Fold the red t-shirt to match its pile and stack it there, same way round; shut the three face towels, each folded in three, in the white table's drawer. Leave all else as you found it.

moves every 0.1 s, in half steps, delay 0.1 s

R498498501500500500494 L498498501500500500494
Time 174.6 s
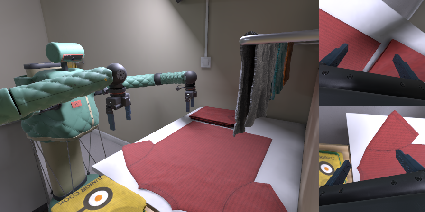C517 R455574432500600500539500592110e355537357 L548596542500600500538500592110e494556656

R498504508500502500500 L498500501500502500500
R499518517500504500484 L497506499500504500484
R498536532500508500500 L499514498500508500500
R498550543500510500488 L501522497500512500488
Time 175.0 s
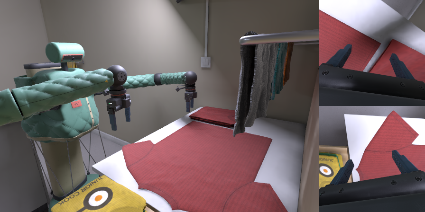C517 R455578435500600500541500591094e357539357 L548597542500600500541500591094e494557656

R499558552500512500500 L502524499500512500500
R498562555500514500490 L501526497500512500490
R499560552500514500500e544518511 L501526497499514498500
R499560552499512498488 L499526498499514498488
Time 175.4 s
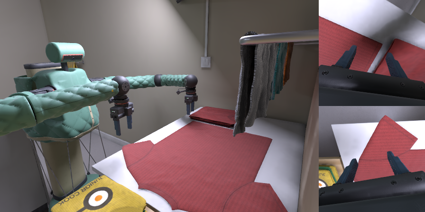C517 R455591446499600500550501587072e365542359 L549604541500600500550500587072e494560655

R499558552501512497500 L499524498500512500500
R499560552502514499490 L501526497500512500490
R499562552500514500500 L501528497500514500500
R499562552500512500494 L501528497500514500494
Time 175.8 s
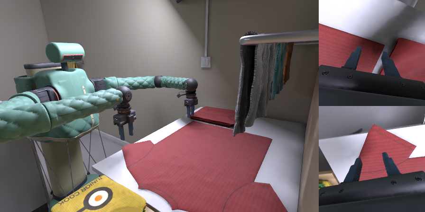C517 R455603456500600500557500582050e371546360 L550609541500600500556500583050e494561655

R497552546500510500500e544524515 L501522497500512500500
R497540534502510499500e534520514 L501514497500508500500
R496522521e522514510 L499506498499506498500
R497508507 L497502499
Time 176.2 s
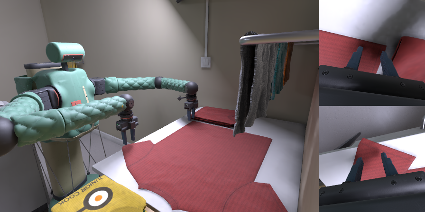C517 R455613464500600500563500578044e379550364 L550614541500600500563500578044e494564654

R498498501
R497498499500500500500
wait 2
R498496501 L497496499
R497494499 L495492499
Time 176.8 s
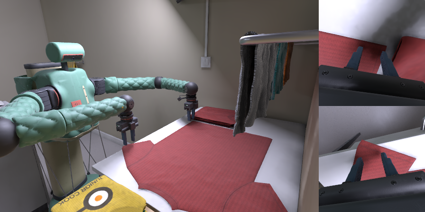C517 R455614465500600500563500578044e380551364 L550614541500600500563500577044e494564655

hold
hold
hold
R498508501 L498508501
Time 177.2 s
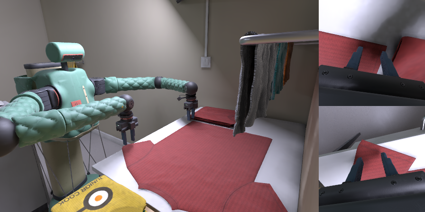C517 R455614465500600500563500578044e380551364 L550613540500600500563500577044e494564655

R498520501 L498520501
R497526499 L498526501
R497526499 L499524498
R497524499 L499524498e504510488
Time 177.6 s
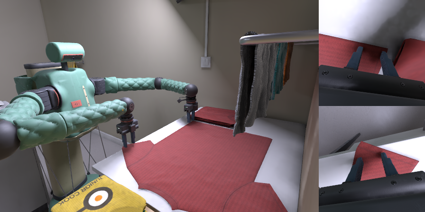C517 R455619465500600500563500578044e380554364 L550619541500600500563500577044e494566655

R497522499 L497522499
R497514499 L498512501
hold
L498508501501500502500
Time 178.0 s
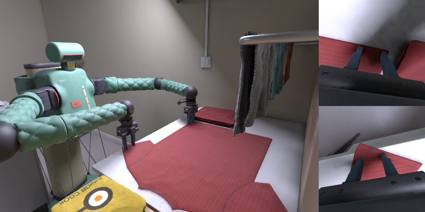C517 R455621465500600500563500578045e380555364 L550621540501600499563500577044e494566655

hold
R497508499500500500495 L498508501501500502495
L497508499
R497506499498500501490 L495506496500500500490
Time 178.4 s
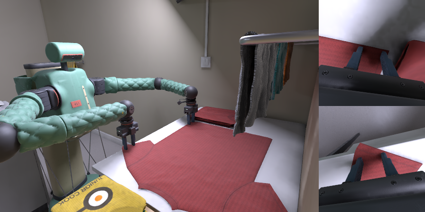C517 R455621465501600500563499578042e380555364 L550621540501600500563500577044e494566654

L494504494
R498504501500500500500 L493504497
R497504499 L493504497
hold
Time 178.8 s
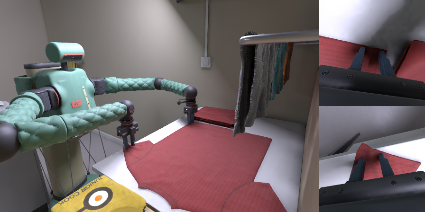C517 R455621465500600500563500578034e380555364 L549621540501600500563500577034e494566654

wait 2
R497504499500500500495 L495504499501500502495
R497504499500500500490 L493504497501500502490
L492504495
R497504499498500501494 L492504495500500500495
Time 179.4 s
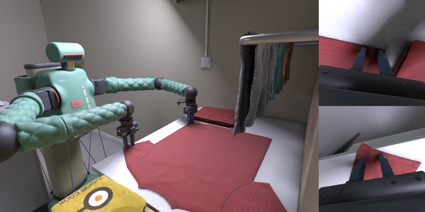C517 R455621465500600500563500578026e380555364 L549621539501600500563500577025e494566654

L492504495
R497504499500500500494 L492504495501500502494
L492504495
R497504499500500500493 L492504495500500500493
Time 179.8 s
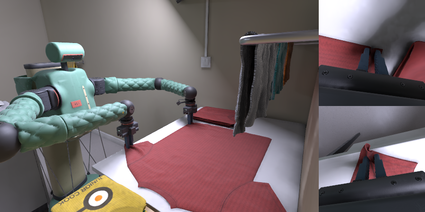C517 R455621465500600500563500578014e380555364 L548621538500600500563500577014e495566653

R497504499500500500493 L491504494498500501493
L490504492
hold
hold
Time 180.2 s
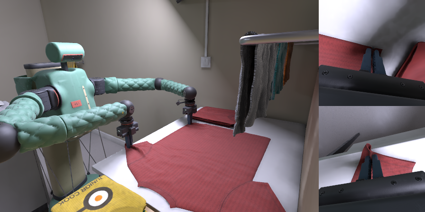C517 R455621465501600500563500578006e380555364 L547621537500600499563500577006e495567653

hold
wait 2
R499490498501500502500 L497496499501500502500
R501472497502500503500e504486502 L497486499504500502500
R505452492503500505500 L501474497505500504500e511490475
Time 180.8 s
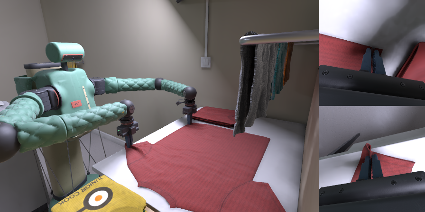C517 R455620465500600501563500578005e380555364 L547620537500600500563500577006e495567652

R510436489504500507500 L504462495506500506500
R514434485506500506500 L505460492504500507500
R517440482506500506500 L506468491505500509500
R523446479504500507500 L510468489507500508500
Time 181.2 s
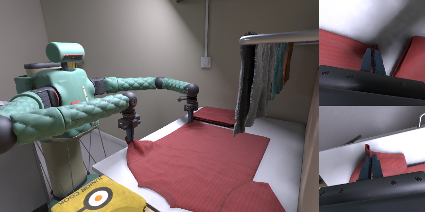C517 R458608462495600504563500578005e379549364 L548614535495600504563500577006e497563649

R526450477504500507500 L513470490506500506500
R532454471506500506495 L513476487505500504500
R537454468506500506500 L517476485505500504500
R539460465506500506500 L517478482506500506500
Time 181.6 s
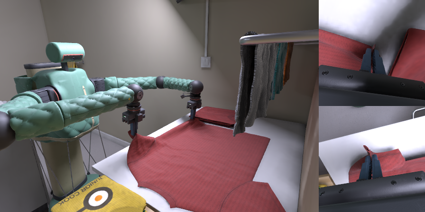C517 R464598457490599508563500578004e379546364 L551609533490599508563500577006e499561643

R543464462504500507500e520492509 L520480483506500506500
R544470461503500505500e520492509 L520482483505500504500
R543476462505500504500 L520484483505500504500
R544478461505500504500 L520486483505500504500e514492445
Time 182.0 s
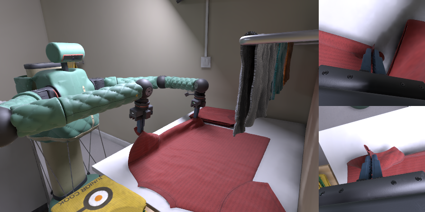C517 R474591449486598511563500578004e382543365 L556605529486598511563500577006e501559635

R545480459503500505500 L521488480505500504500
R546482460503500505500 L521488480503500505500
R548484459505500504500e533500515 L521490480503500505500e510484440
R548490459505500504500 L522494482505500504500e509472441
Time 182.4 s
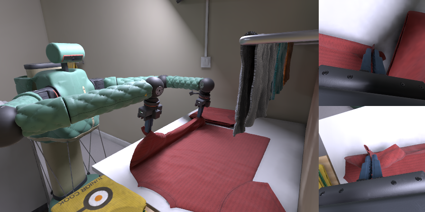C517 R484588441482597515563500578004e385543367 L561604525482597514563500577006e503557627

R548492459502500503500 L522492482505500504500e510480435
R548498459503500505500 L522496482505500504500e509498434
R550500458503500505500 L522498482505500504500e507504435
R546508460503500505500 L520504483505500504500e506494433
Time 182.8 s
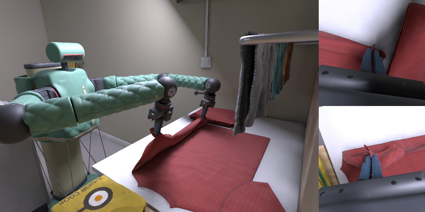C517 R495587432478596518563500578004e391542370 L566603521479596518563500577006e505552618

R548506459504500502500 L522498482503500505500e506482429
R543510460505500504500 L520500483503500505500e505490427
R544510461503500505500 L520500483505500504500
R545514463503500505500 L520504483505500504500
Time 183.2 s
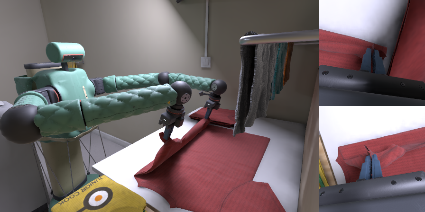C517 R505589423474594521563500578004e397544373 L571604517474594521563500577006e506548608

R545518463505500504500 L520506483505500504500
R543524462505500504500 L520510483505500504500
R542530465503500505500 L520512483506500506500
R539534467503500505500 L518514487506500506500
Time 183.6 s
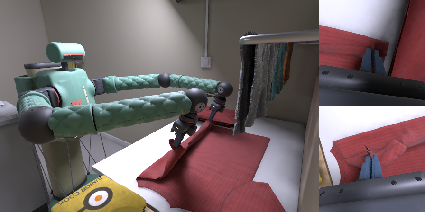C517 R516595414470592525563500578004e407549380 L577606513470592524563500578006e506550594

R536538471504500507500 L515516486506500506500
R529542475504500507500e553526545 L513518490506500506500
R525546480506500506500 L509520492506500506500
R520548483506500506500 L507522496506500506500
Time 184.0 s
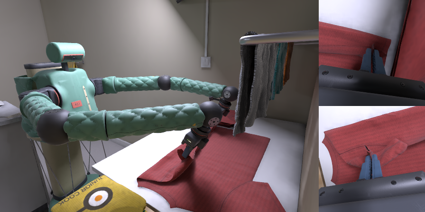C517 R523603409466590528563500578004e413552385 L580610511466590528563500578006e505552585

R515556486504500507500 L504522495506500506500
R511550491503500505500 L502522496506500506500
R506534494502500503500 L499514498503500505500
R502518499 L497506502
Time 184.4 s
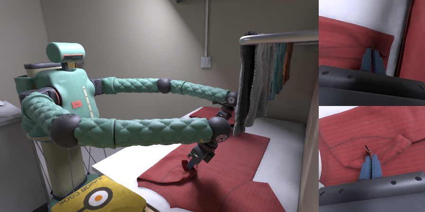C517 R526614406462587531563500577004e419558390 L582615509462587531563500578006e504556575

R499502503500500500500
hold
hold
hold
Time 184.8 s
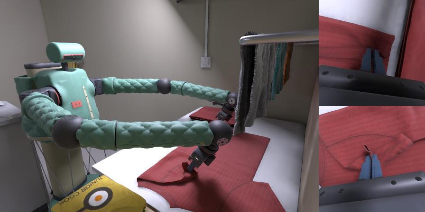C517 R526615406462587531563500578004e419559391 L582616509461587531563500578006e504557574

hold
R498498504
hold
hold
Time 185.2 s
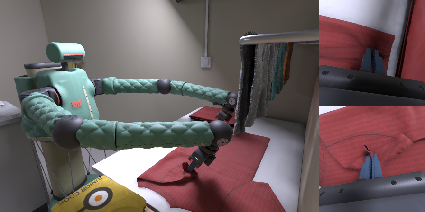C517 R526616406461587531563500578004e420560391 L582616509461587531563500578006e504557574

hold
R492484507 L492490507
R487472513 L489484509
R479456520 L487474513
R472448524 L482468513
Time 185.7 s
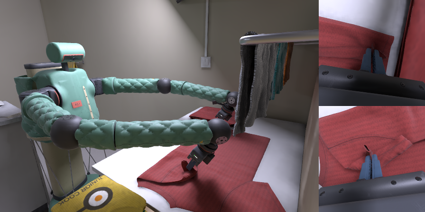C517 R525613407462587531563500577004e418559390 L581614510461587531563500578006e504556576

R469446526e498482497 L483466518e498480492
R467450527e496478498 L481470519e500474496
R465452528e492466495 L481472519
R465456531e492466495 L479478520e502494499
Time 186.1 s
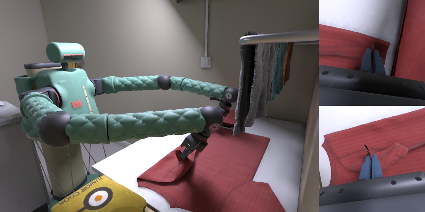C517 R519603412462587531563500578004e413553385 L578608513462587531563500578006e505550583

R462458534e490476495 L477484521e499484503
R456460536e488490491 L477484523e500476504
R449460540e483496487 L473488525e500476507
R449464540e483498487 L473488525e498476508
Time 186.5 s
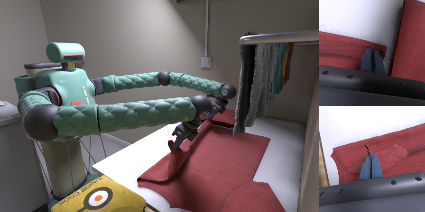C517 R512595419462587531563500578004e406546380 L574605517462587531563500578006e505543591

R462476530e492502495 L479492520e500486496
R478486518 L488496514e499496487
R492502507 L495502508
R500512500501500502500 L500506504
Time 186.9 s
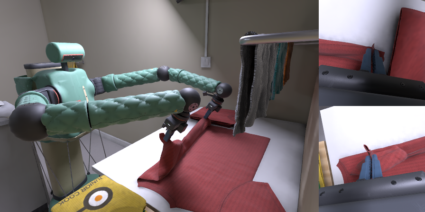C517 R503590424462587531563500578004e401544376 L569604520462587531563500578006e505536597

R506524494 L502512499
R511532491 L502516499
R518542484 L505520497
R524552478 L509522495
